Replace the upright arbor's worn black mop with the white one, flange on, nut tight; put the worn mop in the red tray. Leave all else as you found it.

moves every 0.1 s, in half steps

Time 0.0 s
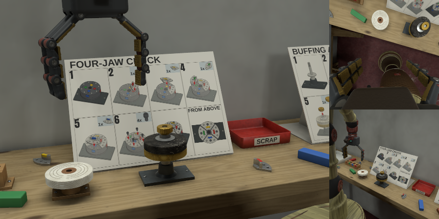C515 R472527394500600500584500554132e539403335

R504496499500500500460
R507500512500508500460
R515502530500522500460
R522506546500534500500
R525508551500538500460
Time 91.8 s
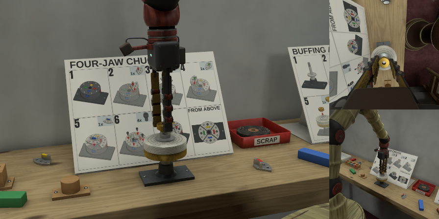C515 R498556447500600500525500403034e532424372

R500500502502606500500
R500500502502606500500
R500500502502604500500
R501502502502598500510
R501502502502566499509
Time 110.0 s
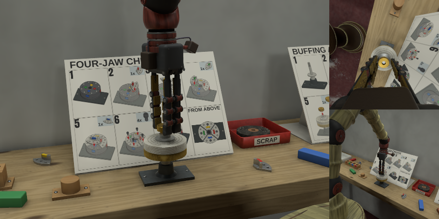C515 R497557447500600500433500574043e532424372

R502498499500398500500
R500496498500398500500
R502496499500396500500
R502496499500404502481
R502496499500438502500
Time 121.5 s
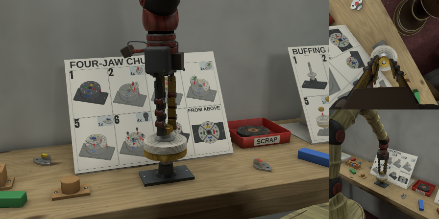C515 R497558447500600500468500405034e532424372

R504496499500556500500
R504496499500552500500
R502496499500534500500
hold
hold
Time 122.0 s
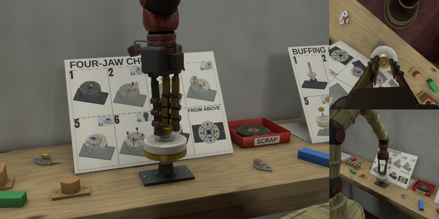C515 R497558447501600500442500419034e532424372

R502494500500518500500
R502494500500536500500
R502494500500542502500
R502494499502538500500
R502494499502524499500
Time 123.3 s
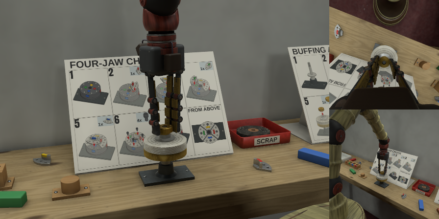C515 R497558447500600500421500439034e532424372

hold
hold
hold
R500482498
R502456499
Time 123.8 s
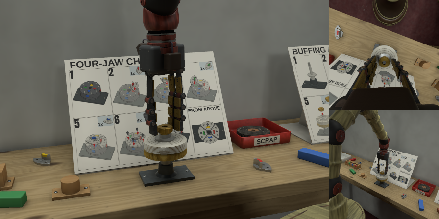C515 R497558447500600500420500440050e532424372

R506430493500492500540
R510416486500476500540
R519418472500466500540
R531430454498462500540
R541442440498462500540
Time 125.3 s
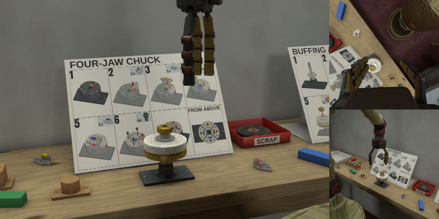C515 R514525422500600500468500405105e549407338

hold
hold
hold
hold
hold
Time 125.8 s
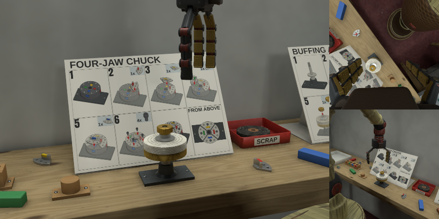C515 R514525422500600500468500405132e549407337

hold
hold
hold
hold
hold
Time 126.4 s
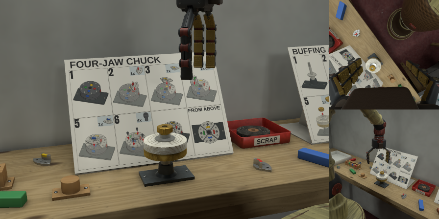C515 R514525422500600500468500405132e549407337

done
